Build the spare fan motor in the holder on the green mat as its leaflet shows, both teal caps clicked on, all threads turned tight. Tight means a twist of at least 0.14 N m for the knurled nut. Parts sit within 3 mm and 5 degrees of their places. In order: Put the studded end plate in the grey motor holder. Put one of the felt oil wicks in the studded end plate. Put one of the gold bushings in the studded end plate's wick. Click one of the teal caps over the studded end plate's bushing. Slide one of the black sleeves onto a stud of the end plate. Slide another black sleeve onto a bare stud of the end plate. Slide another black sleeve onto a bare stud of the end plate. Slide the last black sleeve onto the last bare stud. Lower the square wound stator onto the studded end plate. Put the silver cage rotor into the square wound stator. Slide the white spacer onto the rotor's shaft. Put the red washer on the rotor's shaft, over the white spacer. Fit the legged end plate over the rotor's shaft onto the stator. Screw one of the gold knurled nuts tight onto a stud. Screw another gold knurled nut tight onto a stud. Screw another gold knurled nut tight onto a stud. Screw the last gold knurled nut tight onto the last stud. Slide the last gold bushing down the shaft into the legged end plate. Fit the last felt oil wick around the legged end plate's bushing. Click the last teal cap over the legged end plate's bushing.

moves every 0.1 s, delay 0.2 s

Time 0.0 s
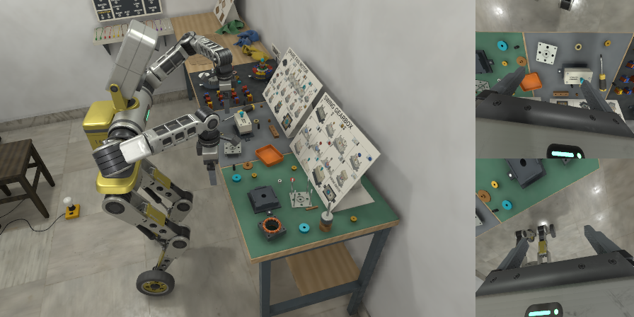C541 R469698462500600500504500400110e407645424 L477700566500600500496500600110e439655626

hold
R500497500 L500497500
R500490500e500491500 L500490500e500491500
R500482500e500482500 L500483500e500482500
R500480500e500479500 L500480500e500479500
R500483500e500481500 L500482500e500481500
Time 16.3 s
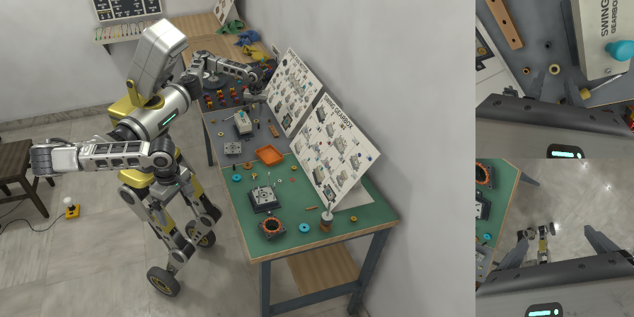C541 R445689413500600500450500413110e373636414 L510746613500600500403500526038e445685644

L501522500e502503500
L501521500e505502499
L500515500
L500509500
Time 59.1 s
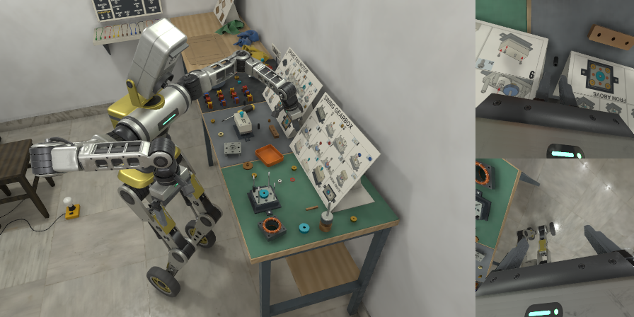C541 R445689413500600500450500413110e373635414 L555741572525597506474500596018e494677621

hold
L500500501
hold
L500500500
L500501500
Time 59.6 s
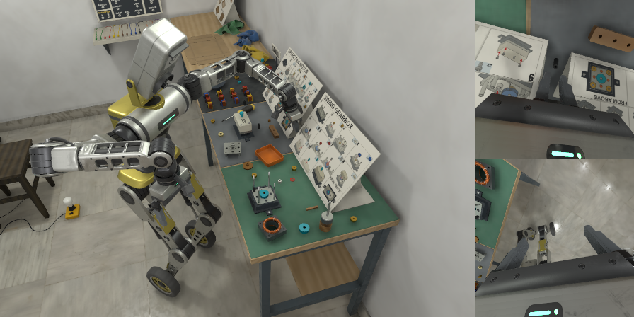C541 R445689413500600500450500413110e373635414 L555742571525597506474501596018e494678621

L500507500
L501514500
L501519500501500500500
L501520500
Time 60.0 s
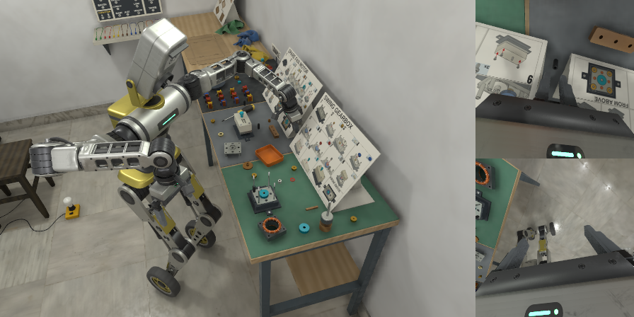C541 R445689413500600500450500413110e373635414 L555744572525597506473501596018e494678621

L500518500
L500515500
L500511500
L500508500
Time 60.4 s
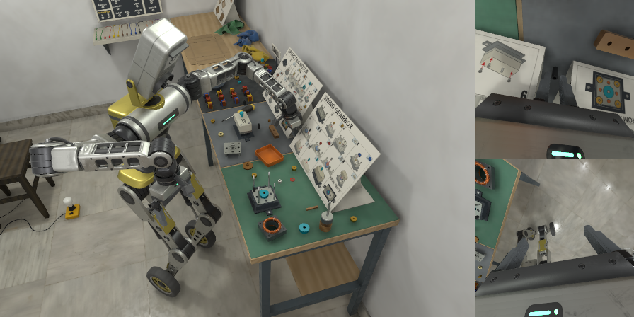C541 R445689413500600500450500413110e373635414 L555752572525597507473500596018e495680620

hold
hold
hold
hold
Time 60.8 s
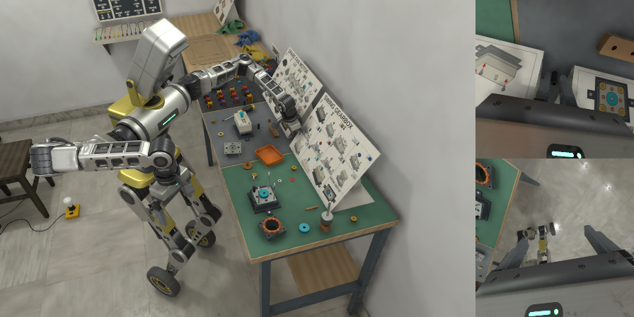C541 R445689413500600500450500413110e373635414 L555755572525597507473500596018e496680619

L500500500500500500482
hold
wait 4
L500490500
L500478500
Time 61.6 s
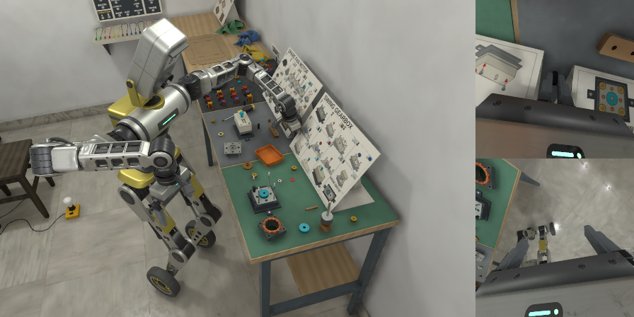C541 R445689413500600500450500413110e373635414 L555755572525597507473500596010e496680619

L500463500
L499452498
L495450490500499501500e500488499
L491454480e506487492
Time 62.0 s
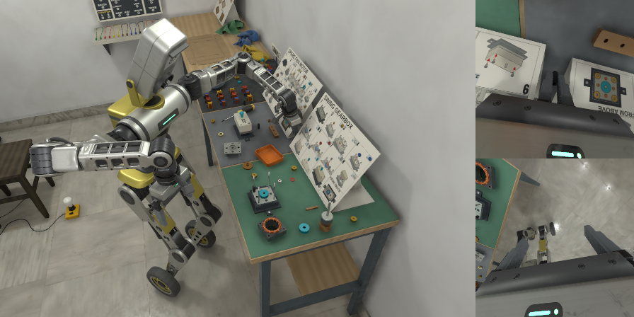C541 R445689413500600500450500413110e373635414 L555745572525596507474500596010e494679621

L484469466500498500500e512487484
L478485454500496500500e517490477
L476491449500496500500
L475493448500496500500
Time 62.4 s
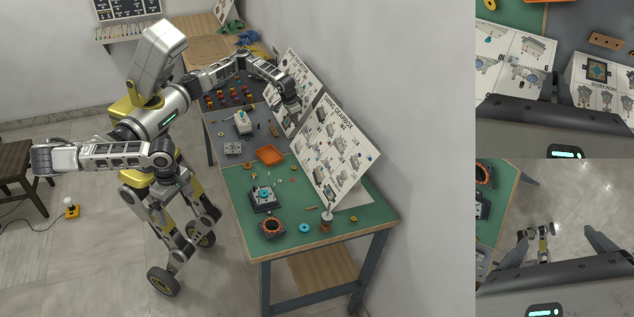C541 R445689413500600500450500413110e373636414 L551726563525597507472500596010e496674618

L475494448500496500500
L475494448500497501500
L475493448500497501500
L475493449500496500500e512487454
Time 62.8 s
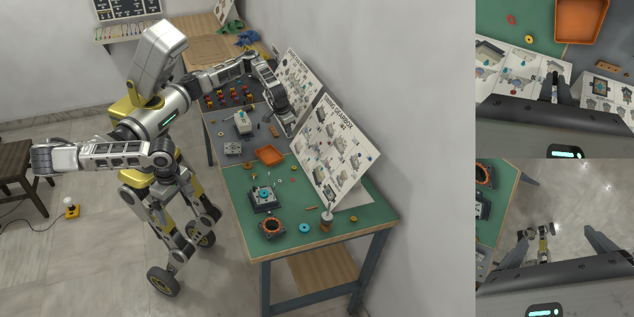C541 R445689413500600500450500413110e373636414 L541723539525596509466500594010e506670603

L475493449499496500500
L475492448499496500500
L475493448500496500500
L476494450500497500500
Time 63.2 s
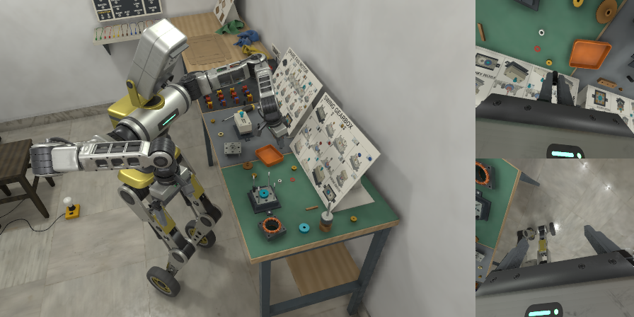C541 R445689413500600500450500413110e373636414 L530720516523597511460500592010e512665582

L478495456500497500500
L482497463
L490503479499499500500
L497508493
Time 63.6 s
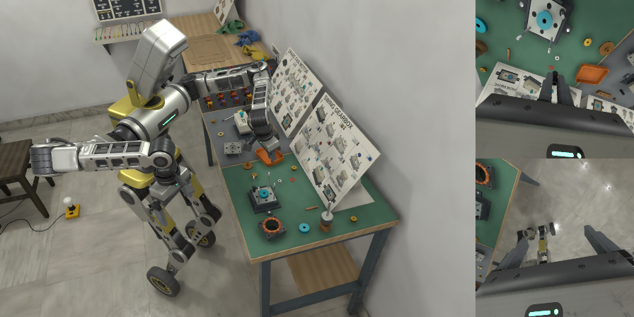C541 R445689413500600500450500413110e373636414 L520717494523597512455499589010e512663560

hold
hold
L500501500
hold
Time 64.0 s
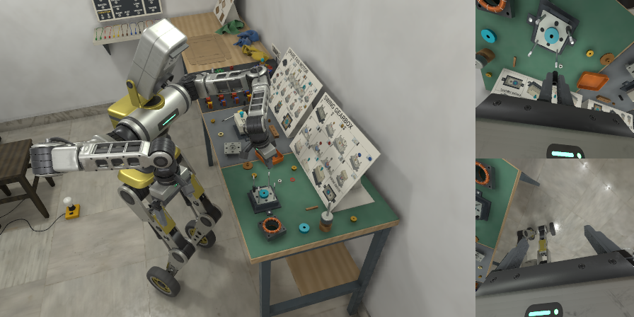C541 R445689413500600500450500413110e373636414 L518719489523597512454500589010e511664554

hold
hold
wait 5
L500506501
L500511501
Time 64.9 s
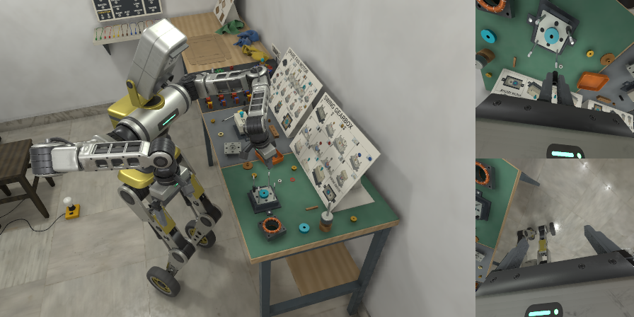C541 R445689413500600500450500413110e373636414 L518719489523597512454500589010e511664554

L500511501
L500508500
L500507500
L500509500
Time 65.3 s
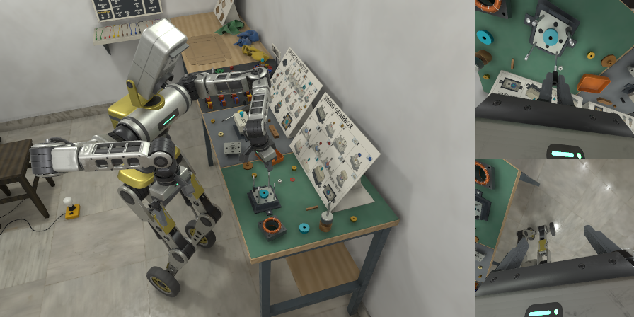C541 R445689413500600500450500413110e373636414 L518723489523597512454500589010e512665554

L500515500
L500522500
L500528500
L500530500
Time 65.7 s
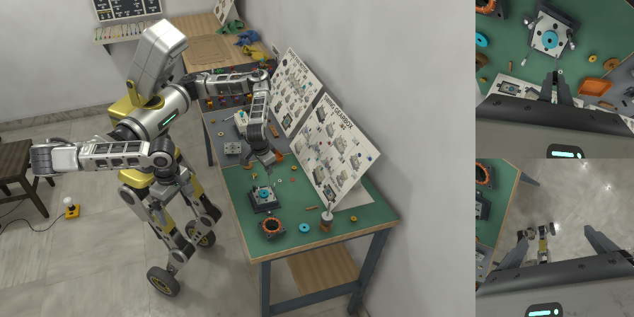C541 R445689413500600500450500413110e373636414 L518729489523597512454500589010e512668554

L501529500
L501526500
L500520500
L500513500
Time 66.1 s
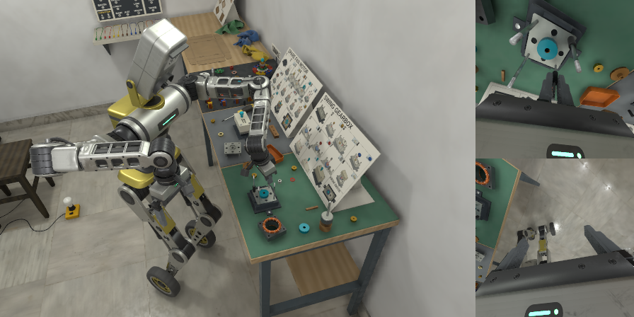C541 R445689413500600500450500413110e373636414 L518741489522597512454500589010e512674553

L500506500
hold
hold
L500500500500500500510
